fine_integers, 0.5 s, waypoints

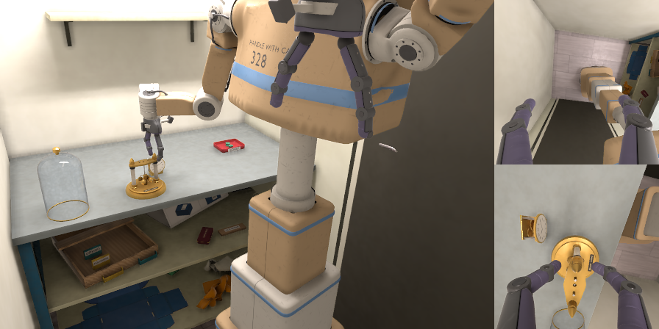R 133 -581 935, 0 0 -100, 0 100 0, 47, tips 0 -32 146, 0 31 146. L 332 308 1368, 0 0 -100, 0 -100 0, 126, tips 0 75 146, 0 -74 147. Base. Camera 705 601 1507, -60 -68 -43, -76 65 4
13347,-58143,93505,-44,-31410,-40,4713,0,-3236,14635,0,3136,14643,33192,30754,136814,-31413,-4,35,12610,0,7455,14602,0,-7401,14657,0,0,0

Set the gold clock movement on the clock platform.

12701,-58906,98505,4798,-31069,-126,4754,0,-3322,14631,0,3178,14629,33207,30772,136806,-31420,-4,18,12610,0,7455,14602,0,-7401,14657,5,27,7
